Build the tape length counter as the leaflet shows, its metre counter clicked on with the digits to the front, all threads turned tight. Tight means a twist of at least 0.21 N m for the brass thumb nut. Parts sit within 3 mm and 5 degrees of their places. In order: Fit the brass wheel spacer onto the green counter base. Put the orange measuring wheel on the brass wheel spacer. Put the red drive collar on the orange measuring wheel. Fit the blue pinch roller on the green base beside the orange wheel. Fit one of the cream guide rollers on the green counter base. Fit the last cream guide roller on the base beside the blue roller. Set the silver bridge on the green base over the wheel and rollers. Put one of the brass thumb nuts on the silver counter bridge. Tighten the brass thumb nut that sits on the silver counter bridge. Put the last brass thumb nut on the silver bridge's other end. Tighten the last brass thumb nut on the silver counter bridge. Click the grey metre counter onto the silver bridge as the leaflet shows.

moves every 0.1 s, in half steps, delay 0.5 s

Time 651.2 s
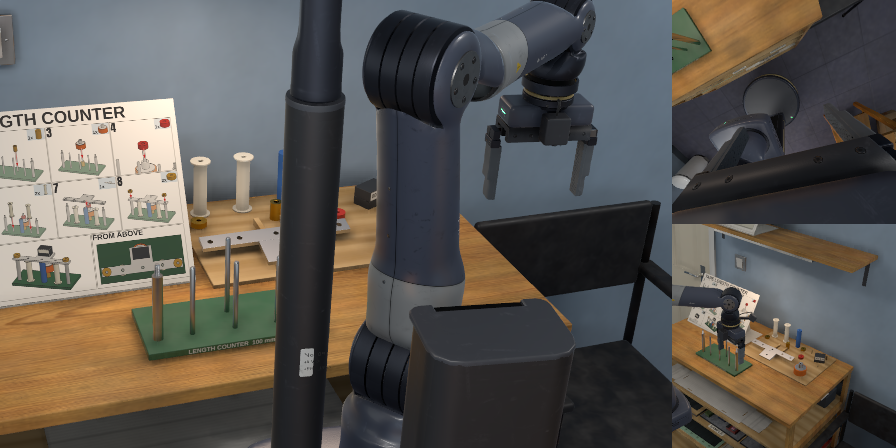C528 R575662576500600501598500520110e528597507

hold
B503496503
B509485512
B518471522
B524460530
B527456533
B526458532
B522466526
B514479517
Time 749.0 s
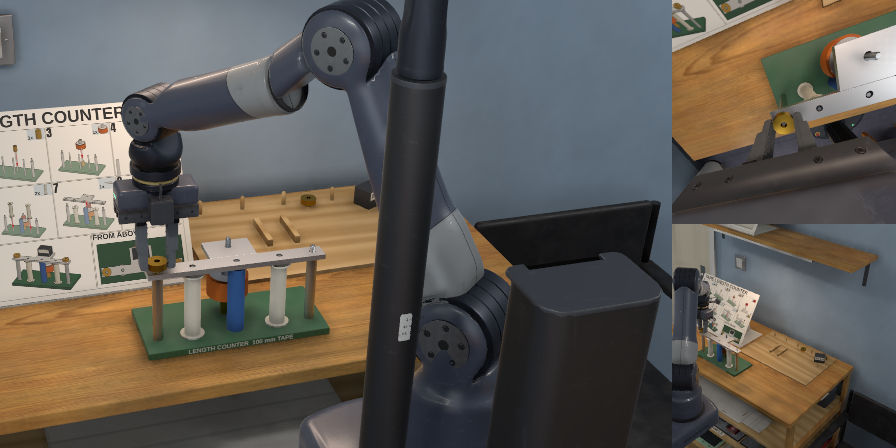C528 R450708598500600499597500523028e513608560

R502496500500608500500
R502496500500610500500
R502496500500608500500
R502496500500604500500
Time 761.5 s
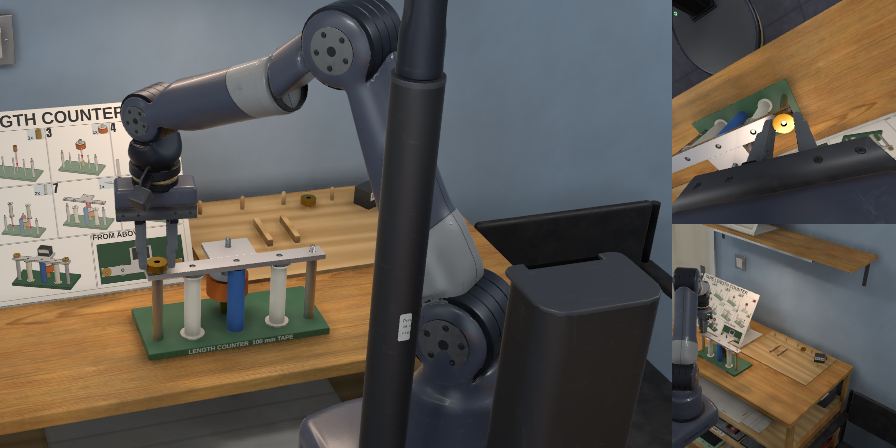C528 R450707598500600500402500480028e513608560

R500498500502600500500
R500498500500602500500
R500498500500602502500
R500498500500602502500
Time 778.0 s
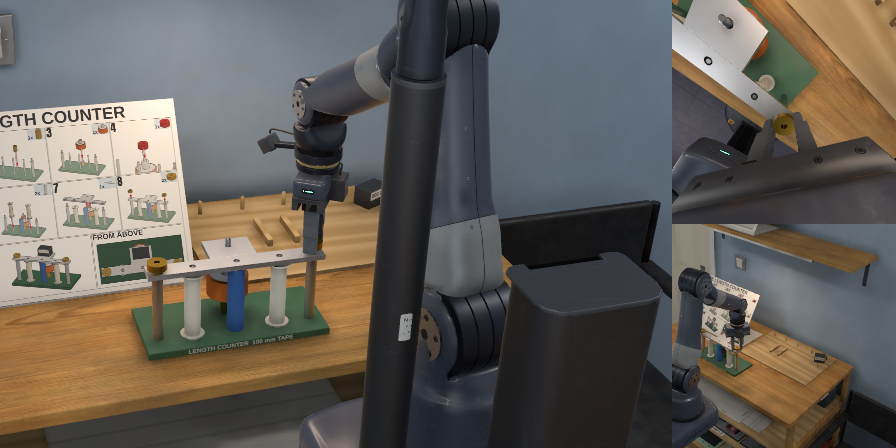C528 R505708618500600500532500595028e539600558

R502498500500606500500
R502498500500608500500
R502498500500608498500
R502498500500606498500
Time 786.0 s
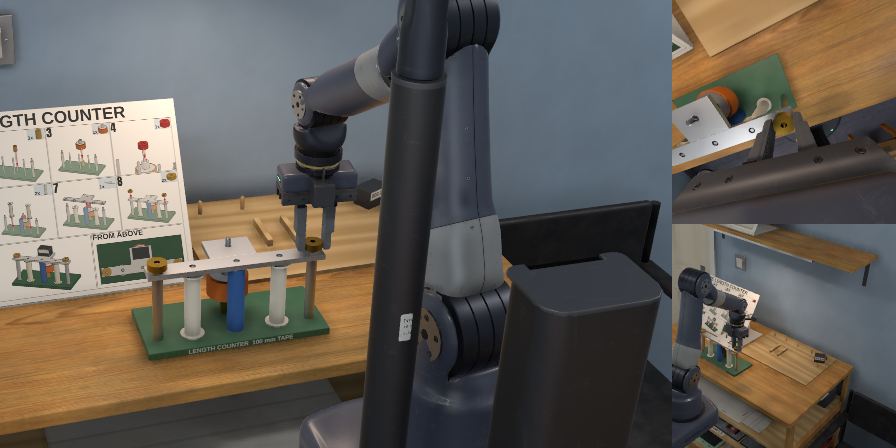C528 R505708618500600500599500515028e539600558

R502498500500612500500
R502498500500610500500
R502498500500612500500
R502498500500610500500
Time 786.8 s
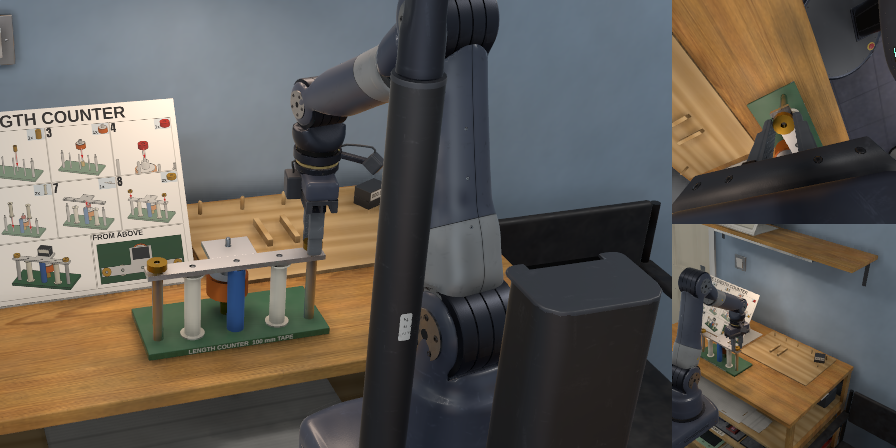C528 R505708618500600500508500400028e539600558

hold
hold
R502496498500500500510
hold
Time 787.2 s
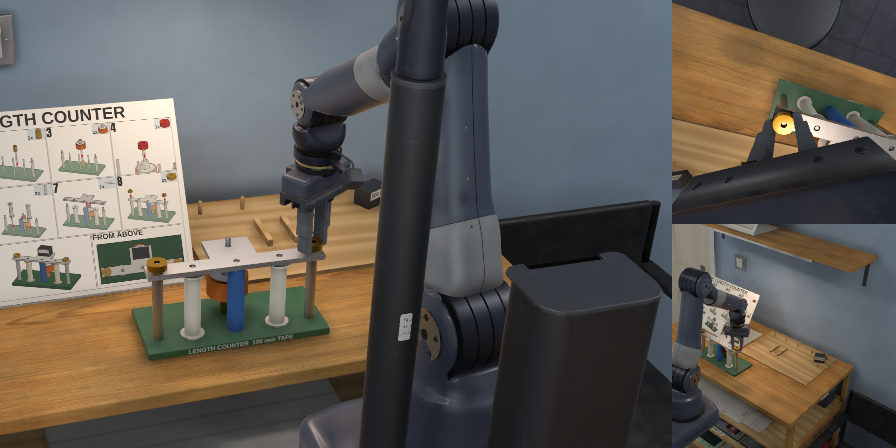C528 R505708618500600500433500425028e539600559

hold
hold
R502500500500492500500
R502500500500454500500
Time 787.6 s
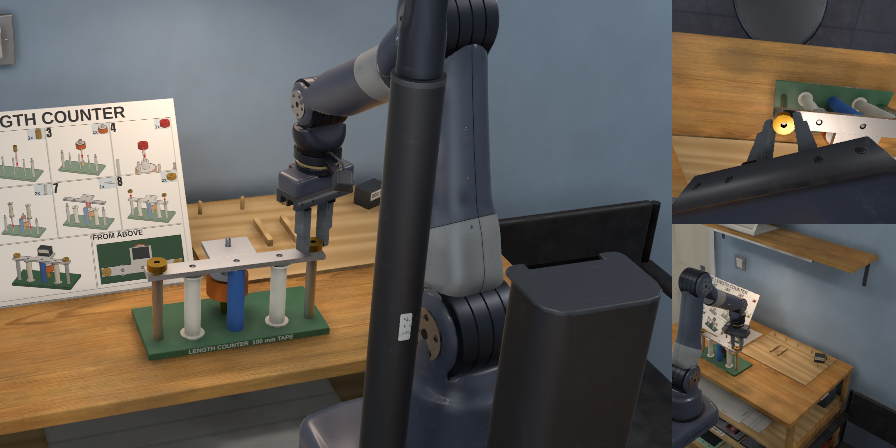C528 R505708618500600500426500433028e539600559

R502500500500414500500
R500500498500396500500
R500500498500394500500
R502500500500392500500
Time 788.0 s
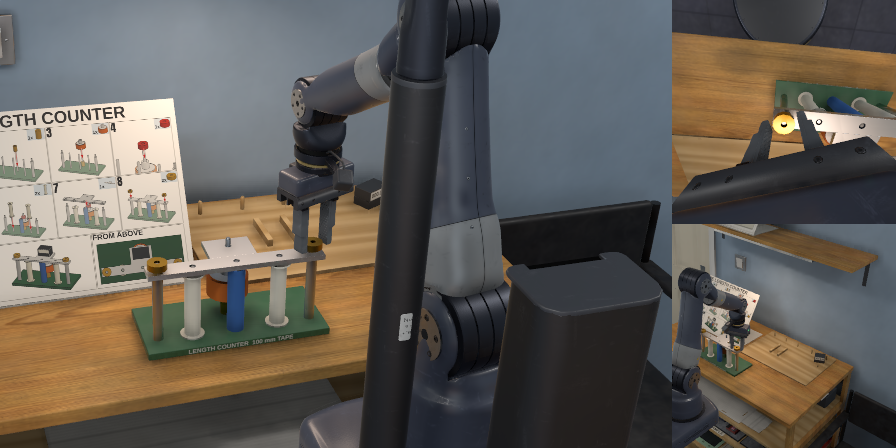C528 R505707618500600501426500433038e539600558

R502498500500390500500
R502498500500392500500
R500498498500392500500
R500500498498390500500
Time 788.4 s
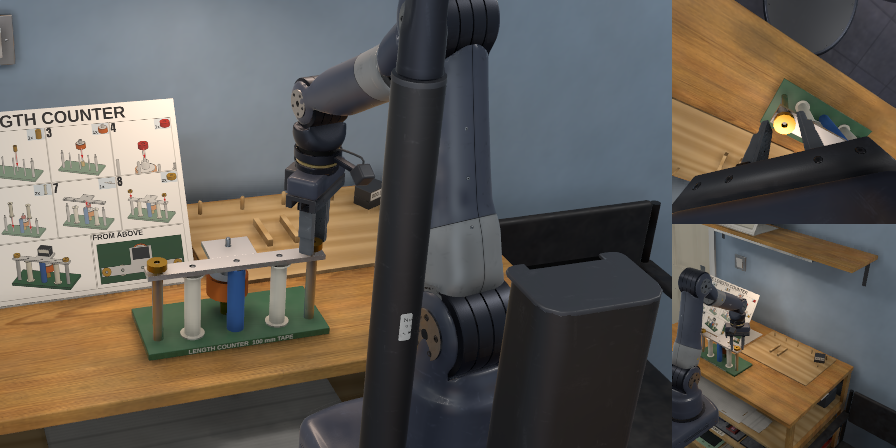C528 R505708618500600501469500405038e539600558

R502500498498392500500
R502500500500394500500
R502498500500392502500
R500498500500390500500
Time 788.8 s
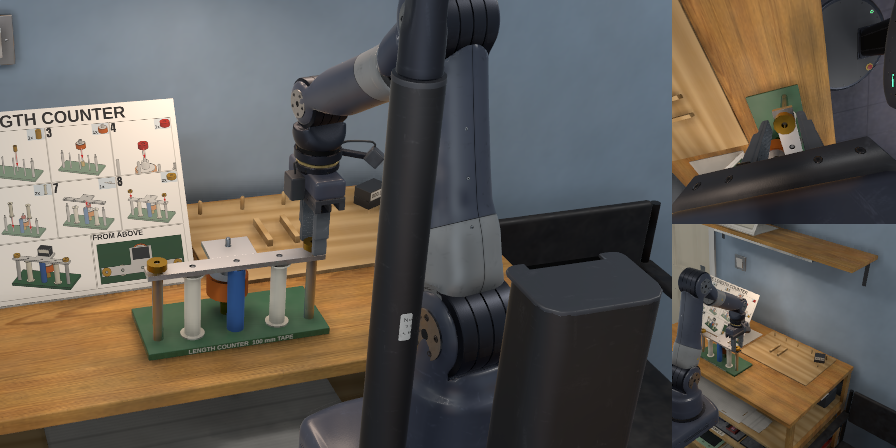C528 R505708618500600501547501412038e539600558

R502500500500392500500
R502500498500392500500
R502500498500394500500
R500498500500392500500
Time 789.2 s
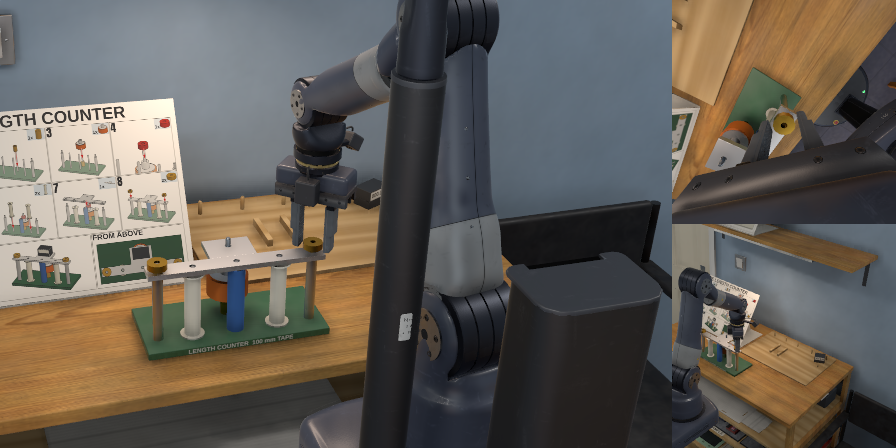C528 R505708618500600500596500473038e539600558

R500498500500390500500
R502500500500390500500
R502500498500394500500
R502500498500392500500
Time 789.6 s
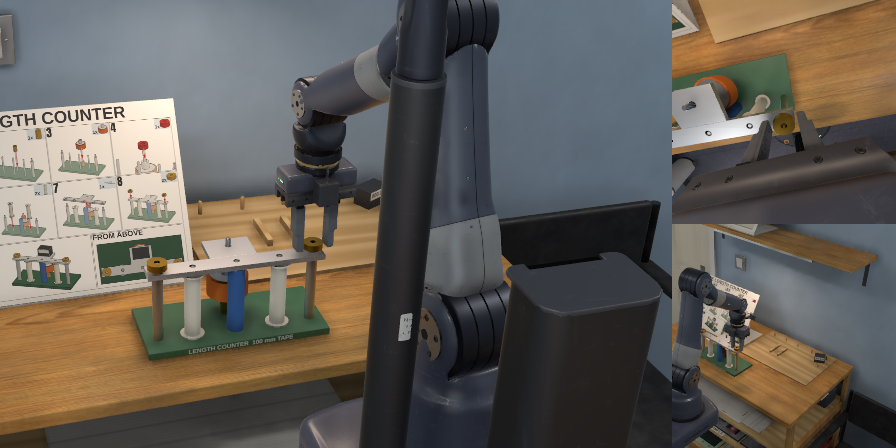C528 R505708618500600500586500551038e539600558

R500498498500392500500
R500498500500392500500
R502500500500390500500
R502500500500392500500
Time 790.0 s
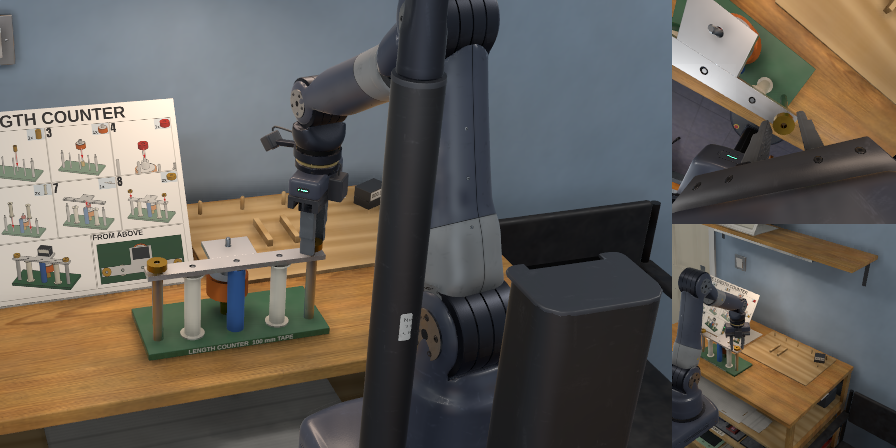C528 R505708618500600501523499597038e539600558

R502500500500398500500
R500498500500434500500
hold
hold
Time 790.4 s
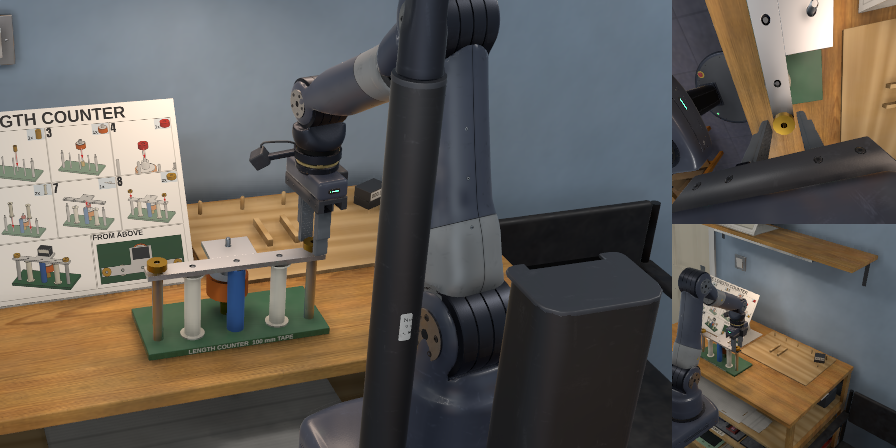C528 R505708618500600501446499584038e539600558

R502500498500500500462
hold
hold
hold
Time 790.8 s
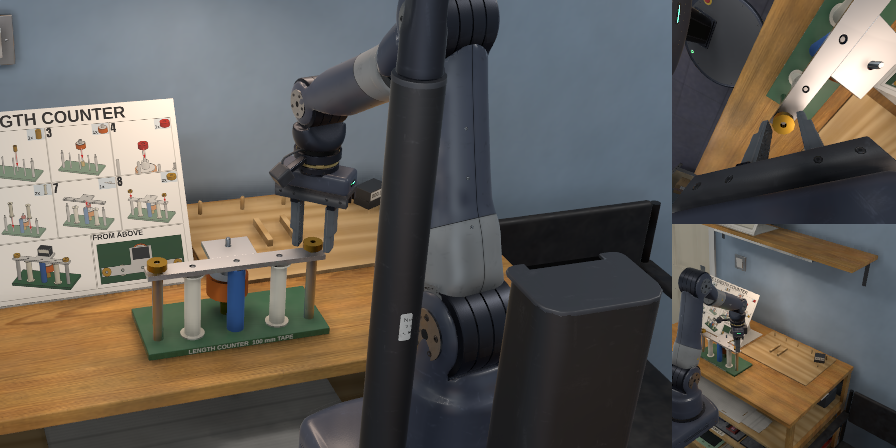C528 R505708618500600501405500532038e539600559

R500498500500508500500
R500498500500546500500
R500498500500586500500
R500498500500604500500
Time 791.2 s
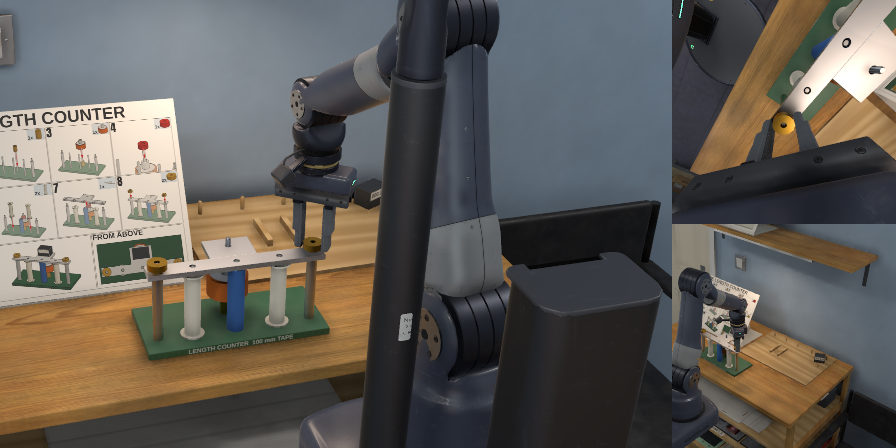C528 R505708618500600500405500530029e539600558

R500498500500606500500
R500498500500608500500
R500498500500610500500
R500498500500608500500
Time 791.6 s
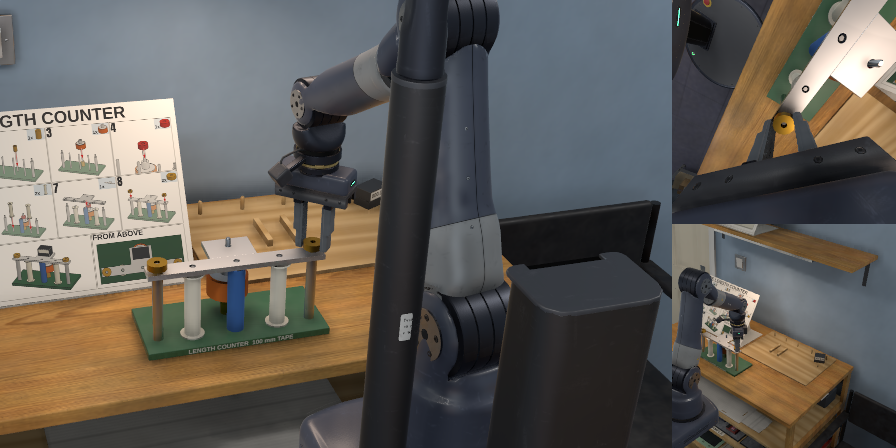C528 R505708618500600500410500543028e539600559

R500498500500608500500
R500498500500608500500
R500498500500610500500
R500498500500610500500
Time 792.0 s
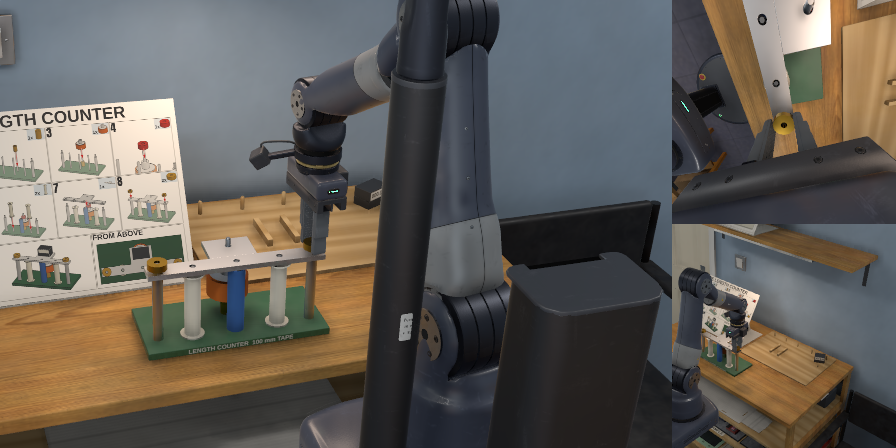C528 R505708618500600500467500594028e539600559

R500498500500610500500
R500498500500610500500
R500498500500610500500
R502498500500610500500
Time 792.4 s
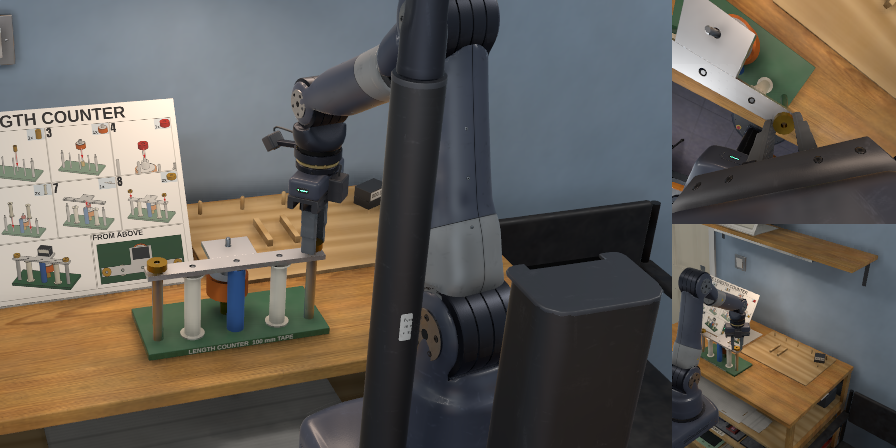C528 R505708618500600500544500590028e539600559

R502498500500606500500
R502498500500608498500
R502498500500608498500
R502498500500608500500
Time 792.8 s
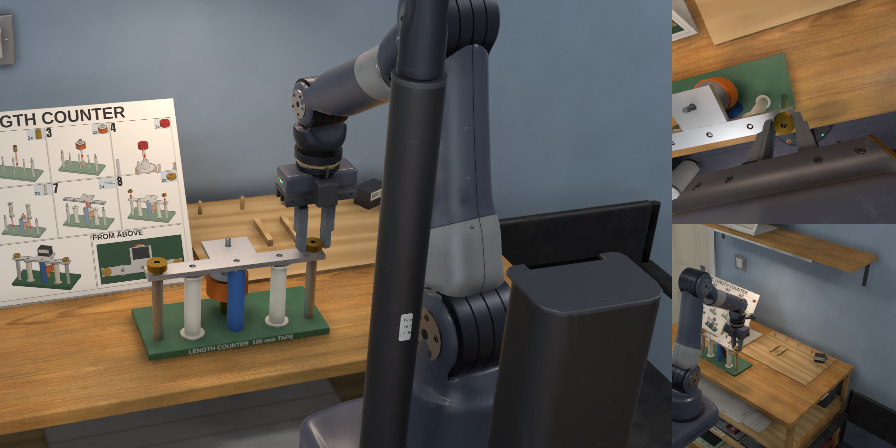C528 R505708618499600500595500530028e539600559

R502498500500606500500
R502498500500606500500
R502498500500608500500
R502498500500608500500
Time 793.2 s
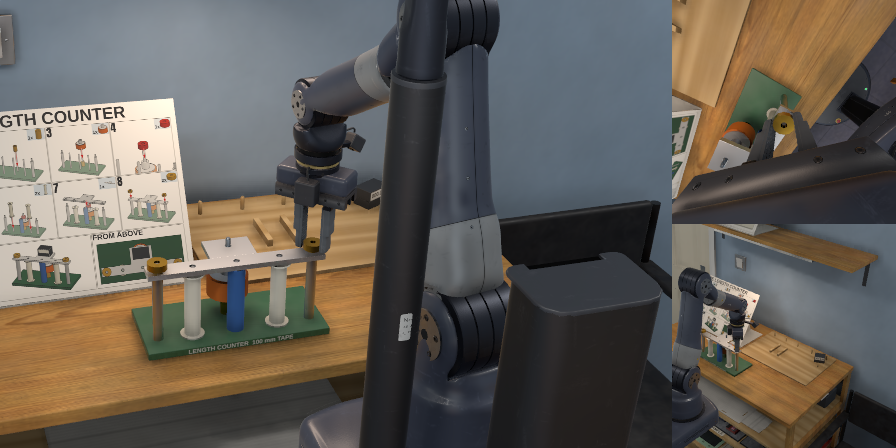C528 R505708618500600500587501451028e539600558

R502496500500608500500
R502496500500610500500
R502496500500602500500
R502496500500564500500
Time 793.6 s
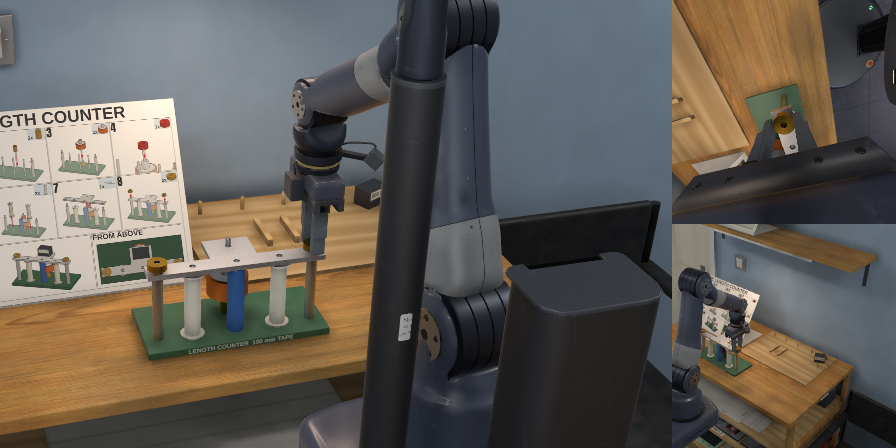C528 R505708618499600501526501403028e539600558

R502496500500524500500
hold
hold
R502496500500500500510
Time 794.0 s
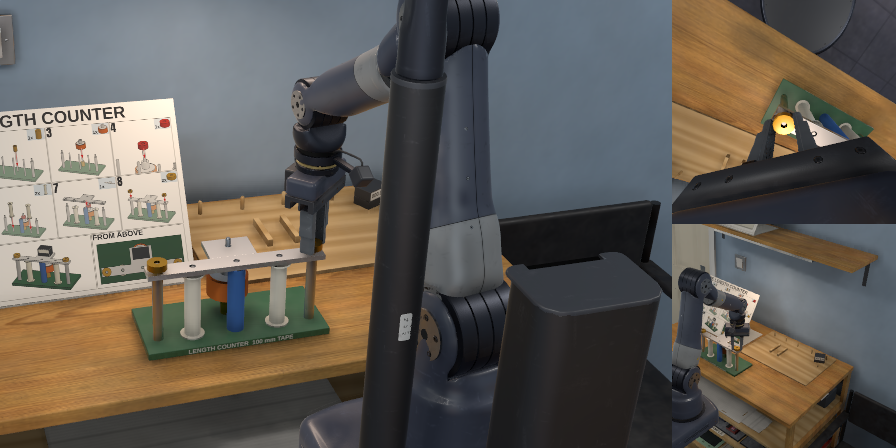C528 R505708618500600501448500414028e539600558

hold
hold
hold
hold
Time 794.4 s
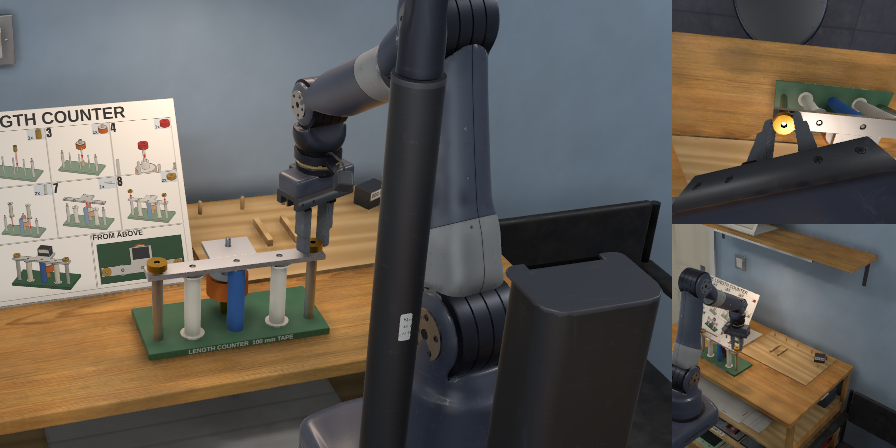C528 R505708618500600501426500433028e539600558

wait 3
R500500498498492500500
R500500498498456500500
R502500498500416500500
R502500498500396500500
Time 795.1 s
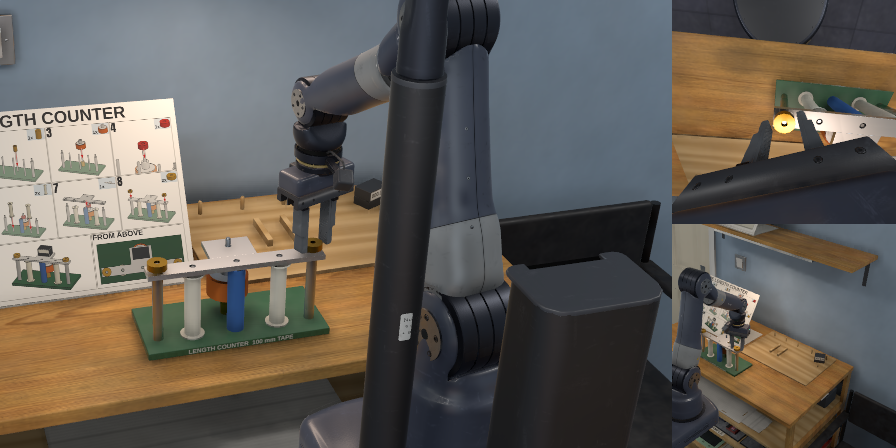C528 R505707618500600501426500433038e539600558

R502500500500390500500
R500500500500390502500
R500498500500394502500
R502498498500392500500
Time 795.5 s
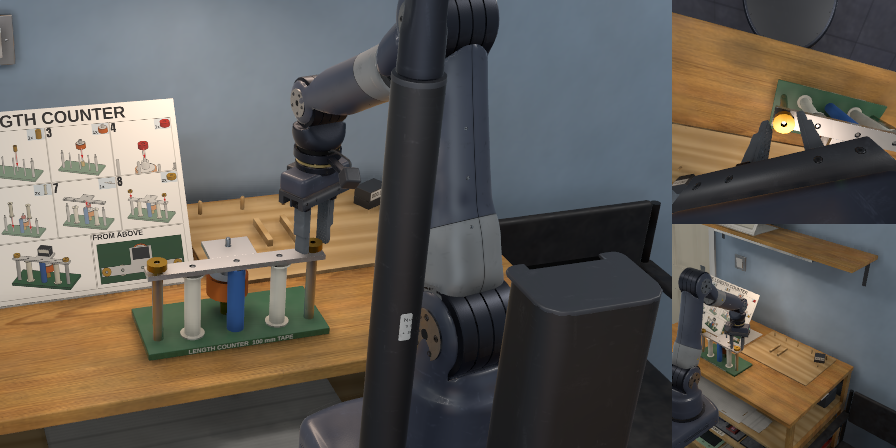C528 R505708618500600500443500418038e539600559

R502500498500392500500
R502500498500392500500
R502498500500392500500
R500498500500392500500
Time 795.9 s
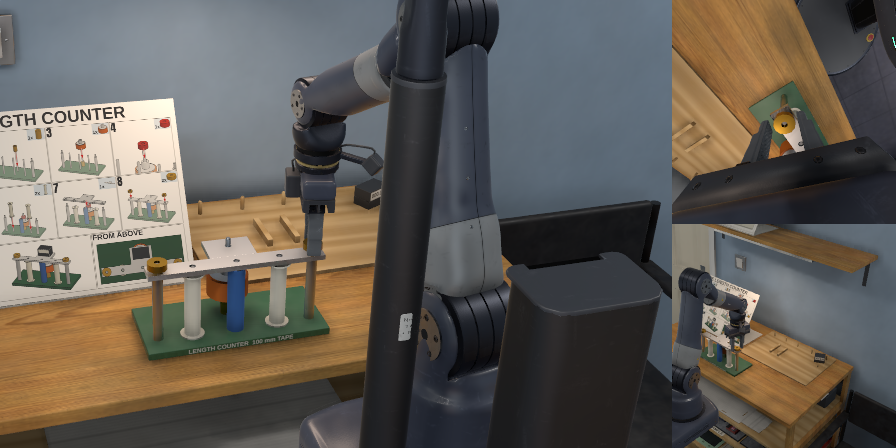C528 R505708618500600500520500402038e539600559

R500500500500392500500
R502500500500392500500
R502500498500392500500
R502498498500392500500
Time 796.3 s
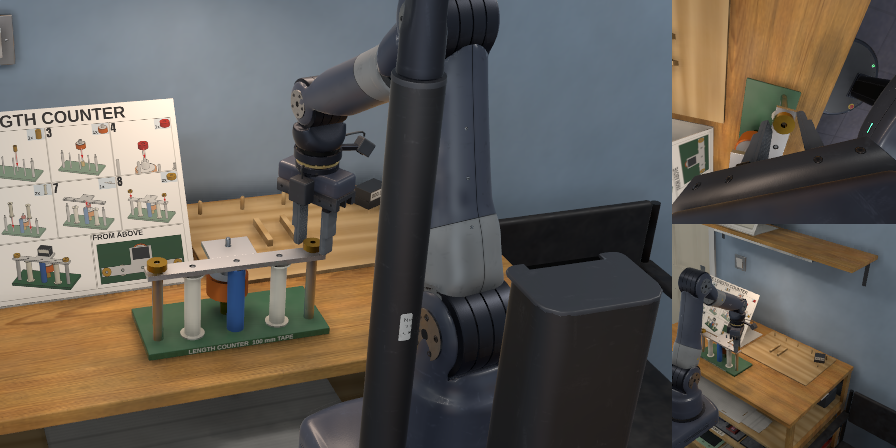C528 R505708618500600500584500446038e539600558

R500498500498390500500
R502500500498390500500
R502500500500392500500
R502498498500394502500
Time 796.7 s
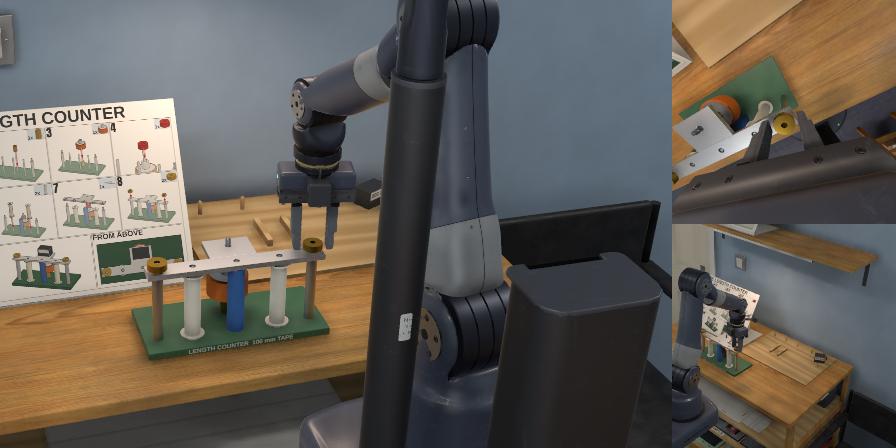C528 R505708618500600501597500523038e539600558

R500498498500392500500
R500500500500392500500
R500500500500392500500
R502500500500390500500
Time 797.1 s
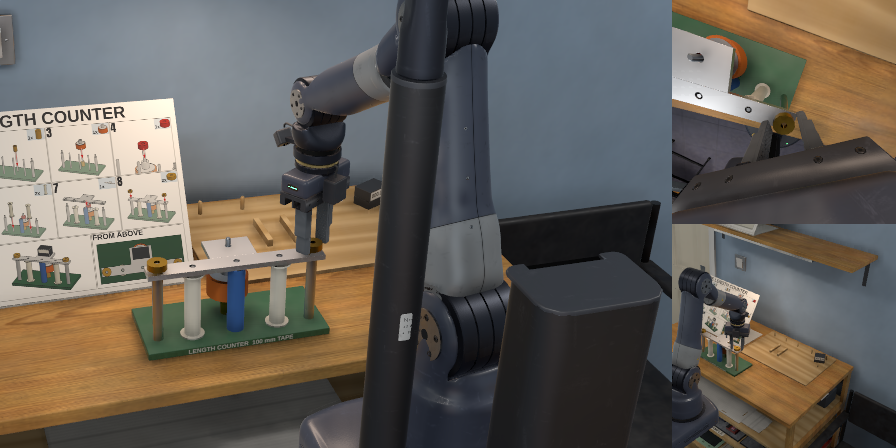C528 R505708618500600500551500586038e539600559

R502498498500392500500
R502498498500392502500
R502500500500398502500
R502500500500436500500
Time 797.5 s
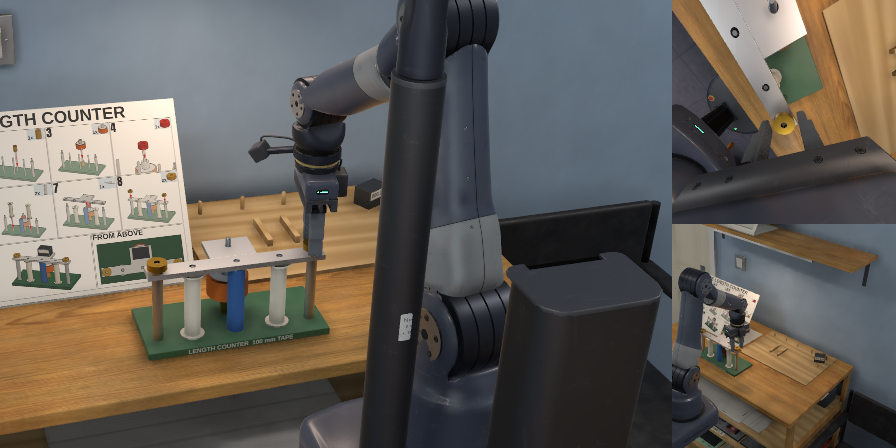C528 R505708618500600500473500596038e539600559

hold
hold
R500498500500500500462
hold
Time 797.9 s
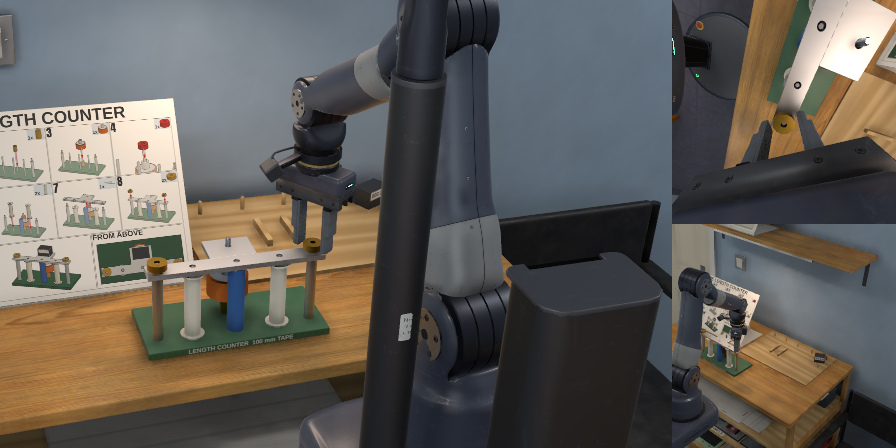C528 R505708618499600500412499547038e539600558

R502500498
hold
R500500500500508500500
R500500500500546500500
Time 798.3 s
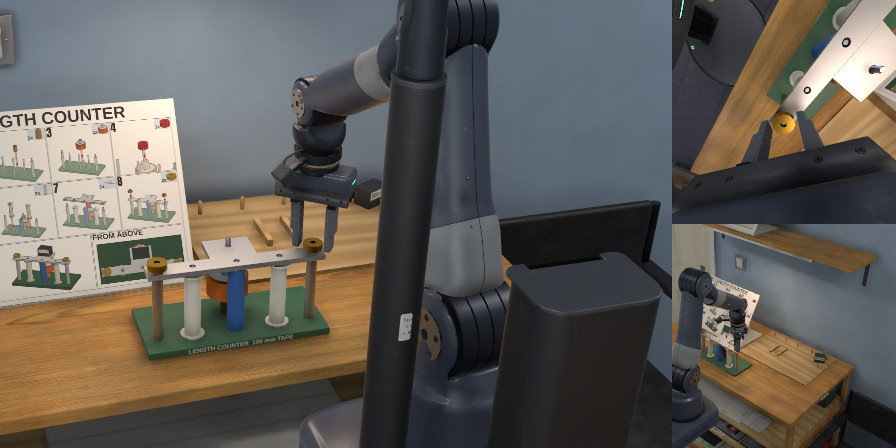C528 R505708618500600500405500530038e539600559

R500500500502586500500
R500500500502606500500
R500500500500606500500
R500500500500608500500
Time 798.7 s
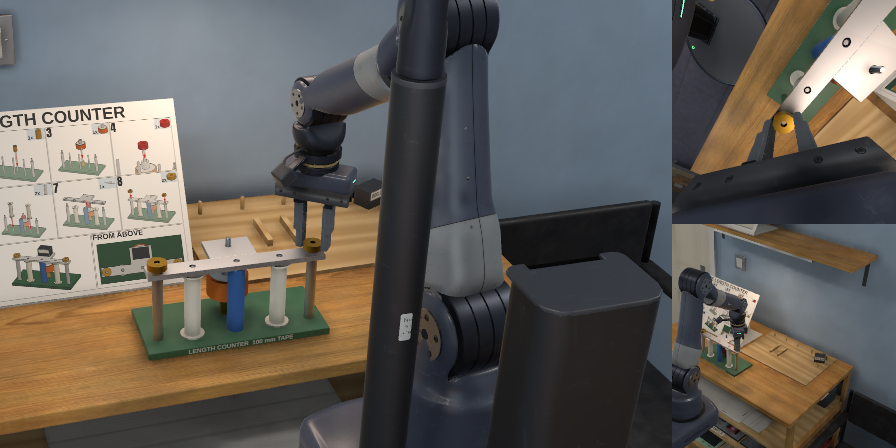C528 R505707618500600500405500531028e539600559

R500500500500610500500
R500500500500608500500
R500500500500608500500
R500500500500608500500
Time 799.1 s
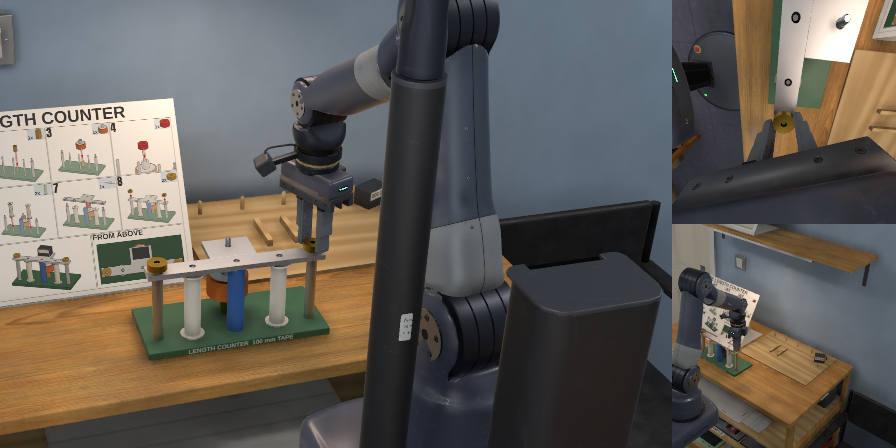C528 R505708618500600500440500580028e539600558

R500500500500608500500
R500500500500608500500
R500500502500610500500
R500500502500608498500
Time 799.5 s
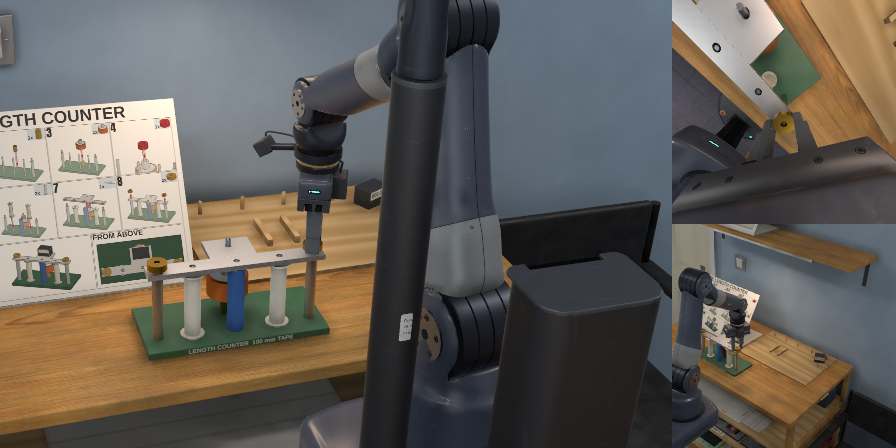C528 R505708618500600500516500599028e539600559

R500500502500608498500
R500500502502608500500
R502500502502610500500
R502498502502610498500
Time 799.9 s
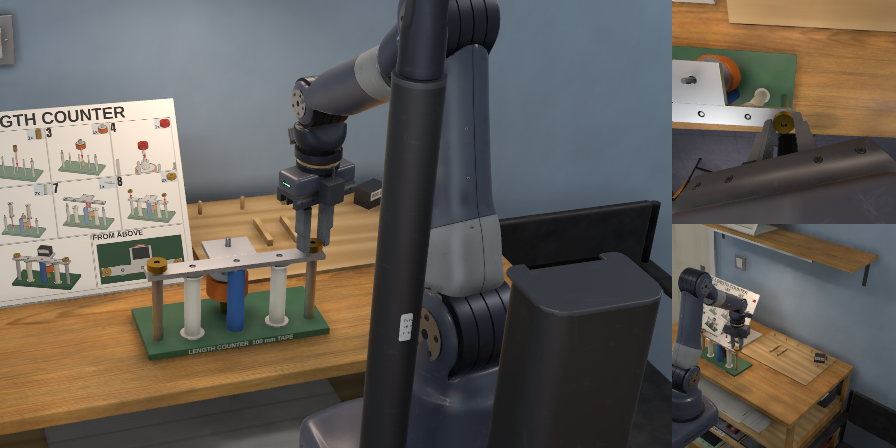C528 R505708618499600500582500557028e539600558

R502498502500608498500
R502498500500608500500
R502498500500610500500
R502498500500610498500
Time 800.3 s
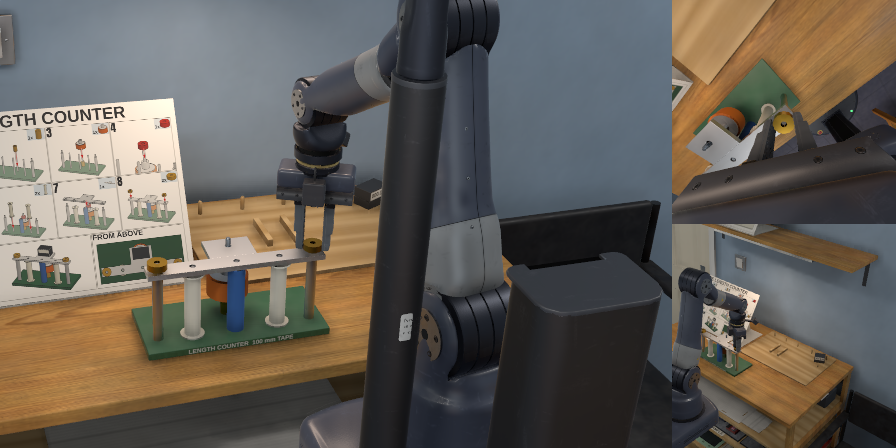C528 R505708618499600500598500480028e539600559

R502498500500608498500
R502498500500608500500
R502498500500610500500
R502498500500608500500
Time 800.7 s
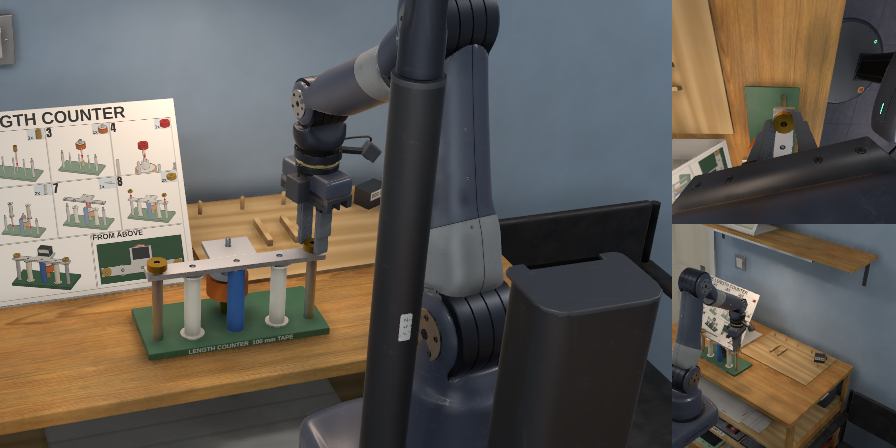C528 R505708618499600500553500415028e539600558

R502498500500600500500
R502498500500562500500
R502498500500524500500
hold
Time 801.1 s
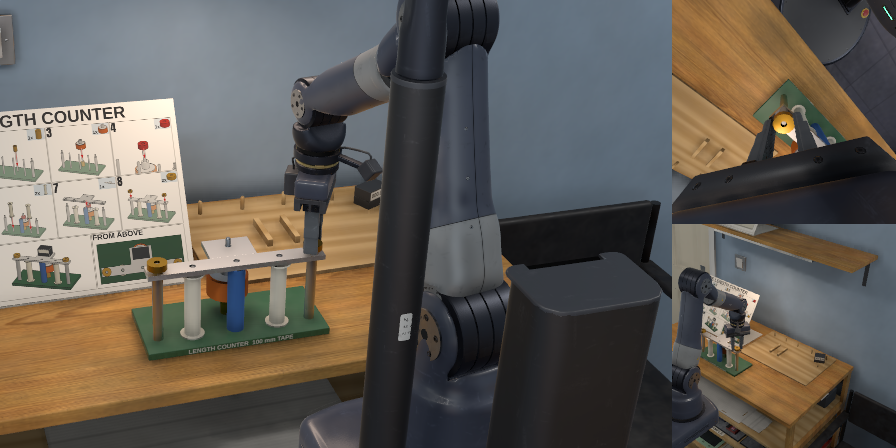C528 R505708618500600500476500403028e539600559

hold
R502498500500498500510
hold
hold
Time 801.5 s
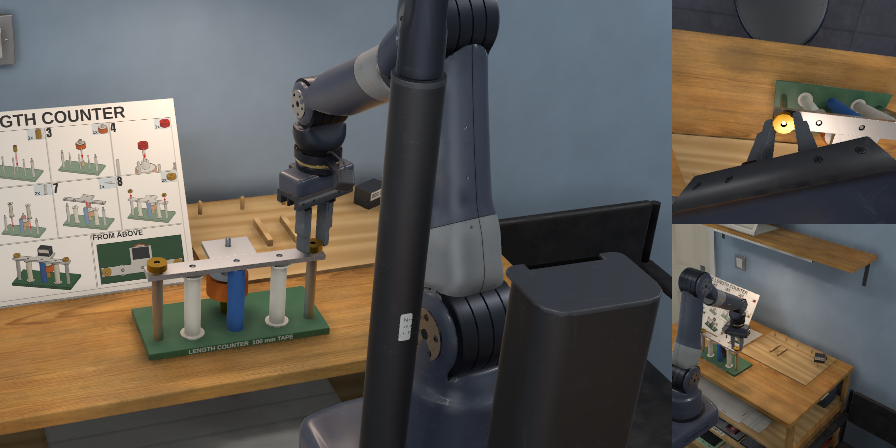C528 R505708618499600500426500432028e539600559

hold
R500500498500494500500
R500500498500456500500
R502500498500414500500
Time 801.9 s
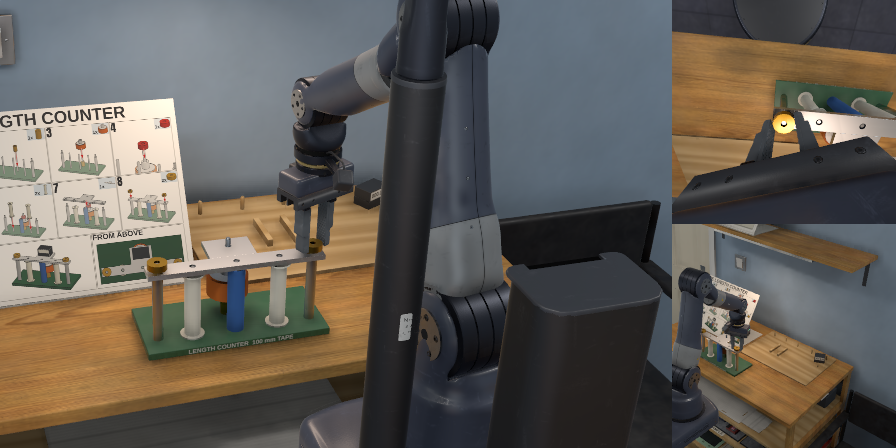C528 R505708618499600500426500432035e539600559

R502500498500394500500
R502498500500392500500
R500498500500394500500
R502500500500394500500
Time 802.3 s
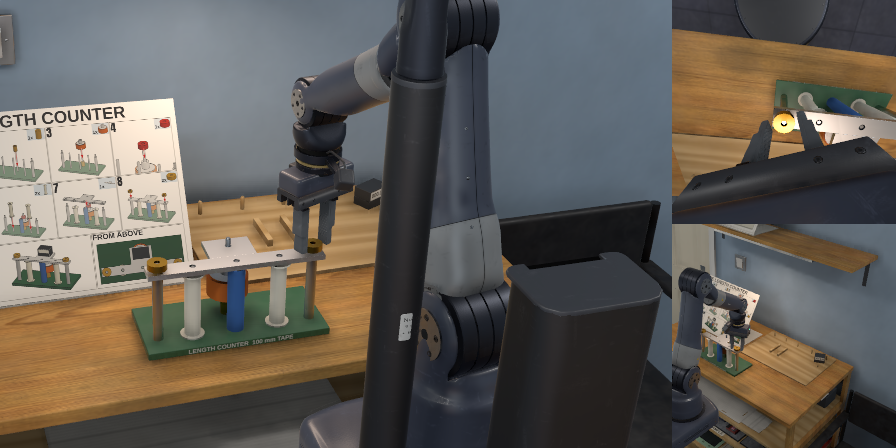C528 R505708618500600500430500429038e539600559

R502500498500392500500
R502500498500390500500
R500498500500390500500
R500498500498392500500
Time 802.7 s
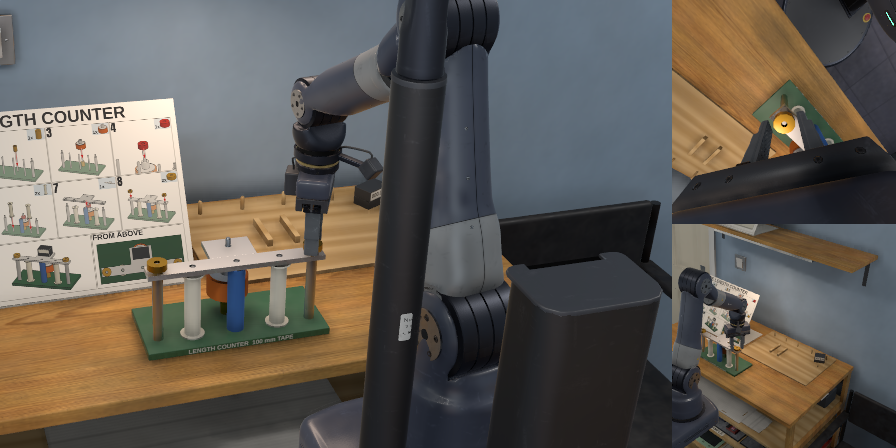C528 R505708618500600500499500400038e539600559

R502500498498392500500
R502500498500392502500
R502498500500392502500
R502498500500394500500
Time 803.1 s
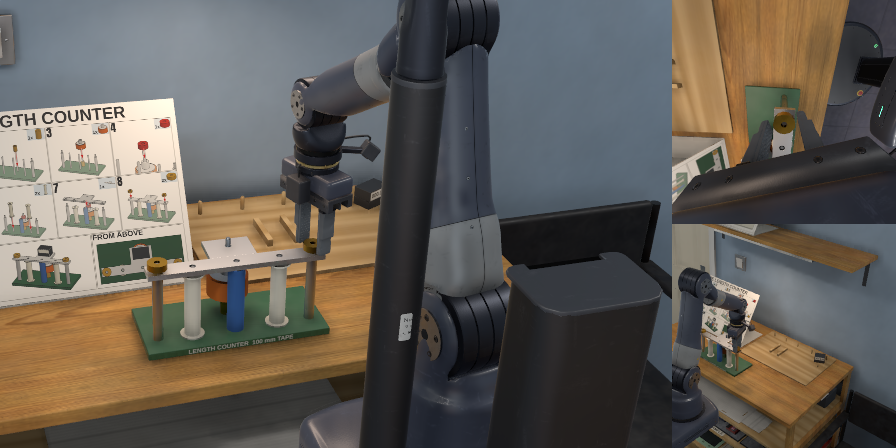C528 R505708618500600501572501430038e539600558

R500500500500394500500
R500500498500392500500
R502500498500392500500
R502498500500390500500
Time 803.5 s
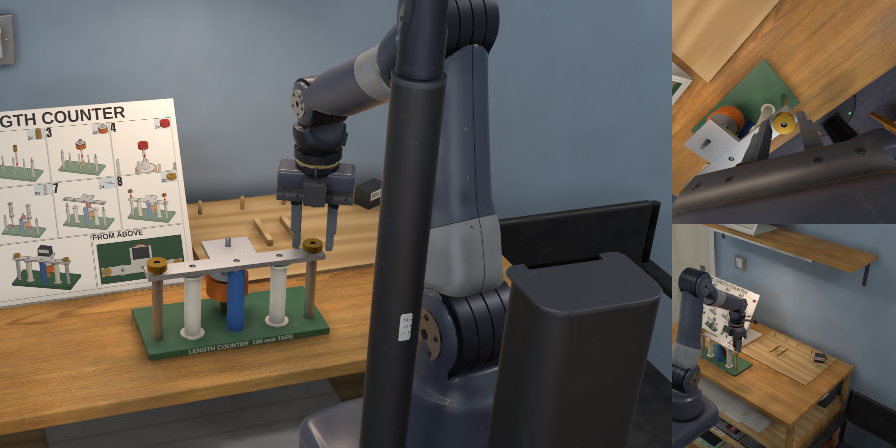C528 R505708618500600500600500504038e539600558

R502498500500392500500
R500500500500392500500
R500500498500392500500
R502500498500392500500
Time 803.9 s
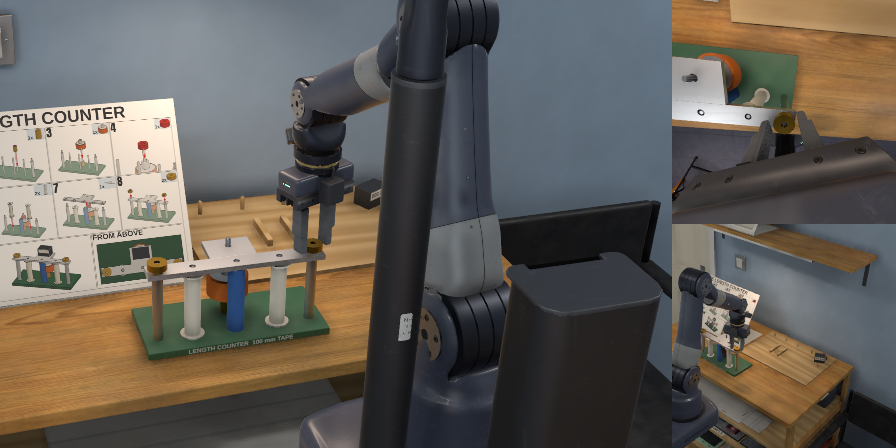C528 R505708618500600500567500574038e539600559

R502498500500392500500
R502498500500392500500
R502500500500390500500
R502500498500398500500
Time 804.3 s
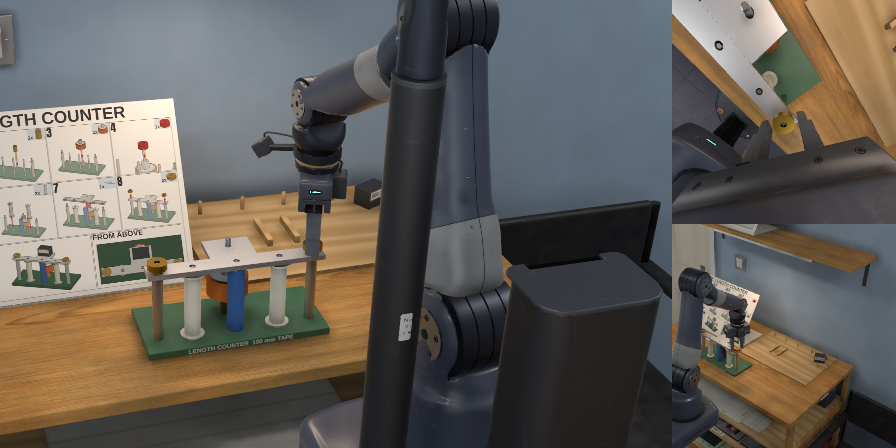C528 R505708618500600500493500600038e539600559

R500500498500436500500
R500498500500476500500
hold
R502500500500500502462
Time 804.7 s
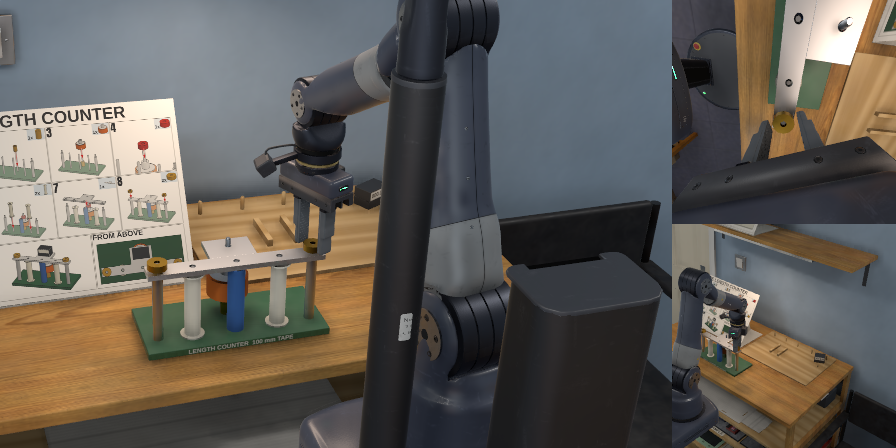C528 R505708618500600500424500564038e539600558

R502500498
R502498498500500500500
hold
R500498500500508500500
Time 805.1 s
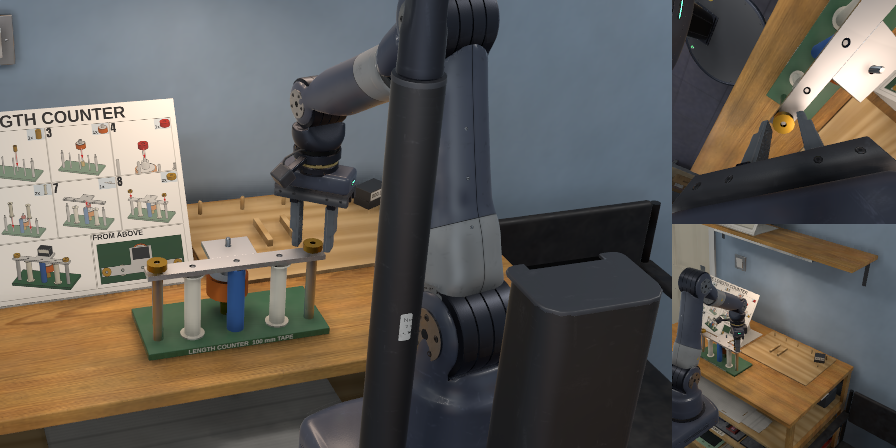C528 R505708618500600501405500530038e539600558

R500498500500546500500
R500498500500588500500
R500498500500608500500
R500498500500610500500
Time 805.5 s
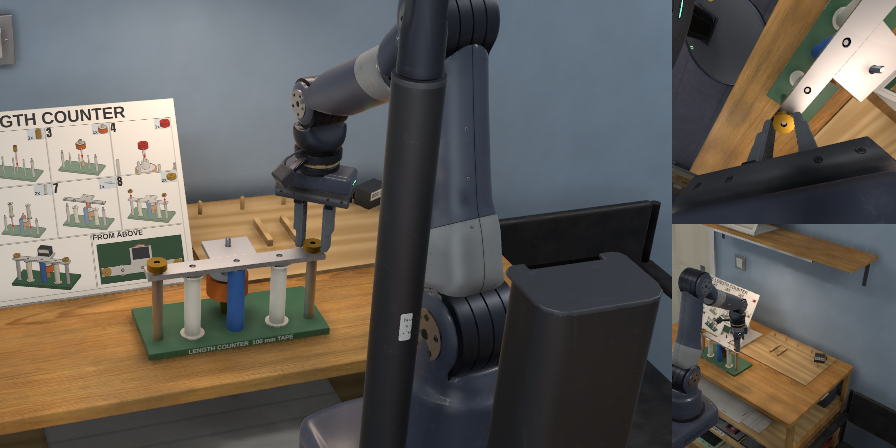C528 R505708618500600500405499530028e539600558

R500498500500614500500
R500498500500612500500
R500498500500612500500
R500498500500610500500
